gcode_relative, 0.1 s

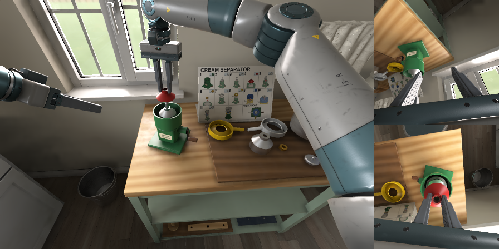R 683 12 284, -1 0 -100, 34 94 0, 26. L 568 255 306, 60 -37 -71, 52 85 0, 80. Base. Camera 139 -8 578, 74 -9 -67, -12 -99 0

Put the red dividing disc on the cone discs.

T1 G91 G1 X-0.2 Y-0.4 Z-6.0 A0.0 B0.0 C0.0 S0.0
